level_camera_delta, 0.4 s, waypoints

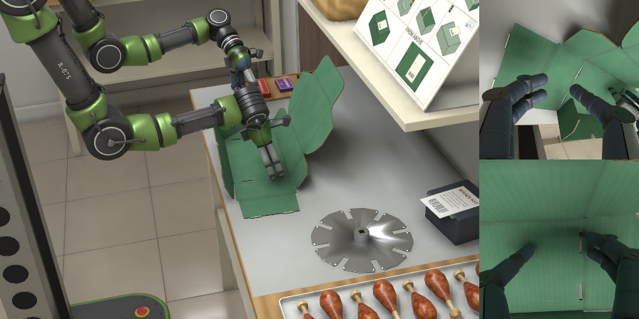R 13 975 1489, 25 97 1, 18 -3 -98, 68, tips 0 -42 144, 12 42 147, -12 44 145. L -40 912 1751, 20 92 -33, 47 -39 -79, 29, tips 0 23 145, 12 -23 146, -12 -23 146. Base. Camera 996, -4 54 84, 100 7 0

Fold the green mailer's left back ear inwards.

R498515498498500501501t500499501i500500500m500498501 L585519523493491496497t500500501i500501500m500501500 B500500500
